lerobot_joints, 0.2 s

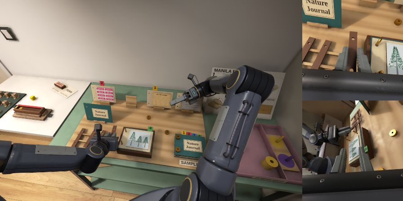R joints 39 38 -3 78 44 96 102, 459 -337 188, 13 94 -32, 52 -34 -78, 24. L joints 6 51 35 128 31 -48 118, 471 -11 88, 70 -36 -61, -46 -89 0, 18. Torso joints 496. Base. Camera 47 -35 712, 64 -29 -71, -41 -91 0
{"right_j1.pos": 38.8, "right_j2.pos": 37.7, "right_j3.pos": -3.2, "right_j4.pos": 78.4, "right_j5.pos": 43.7, "right_j6.pos": 96.2, "right_j7.pos": 101.6, "right_grip.pos": 22, "left_j1.pos": 5.7, "left_j2.pos": 51.0, "left_j3.pos": 34.6, "left_j4.pos": 128.3, "left_j5.pos": 31.0, "left_j6.pos": -48.5, "left_j7.pos": 118.0, "left_grip.pos": 16, "t1.pos": 496.2, "forward.pos": 0.0, "left.pos": 0.0, "turn_left.pos": 0.0}

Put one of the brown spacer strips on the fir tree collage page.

{"right_j1.pos": 40.9, "right_j2.pos": 37.0, "right_j3.pos": -3.2, "right_j4.pos": 69.6, "right_j5.pos": 43.0, "right_j6.pos": 100.4, "right_j7.pos": 99.7, "right_grip.pos": 22, "left_j1.pos": 2.8, "left_j2.pos": 49.4, "left_j3.pos": 35.7, "left_j4.pos": 128.5, "left_j5.pos": 34.7, "left_j6.pos": -47.9, "left_j7.pos": 116.9, "left_grip.pos": 14, "t1.pos": 496.1, "forward.pos": 0.0, "left.pos": -0.1, "turn_left.pos": 0.0}
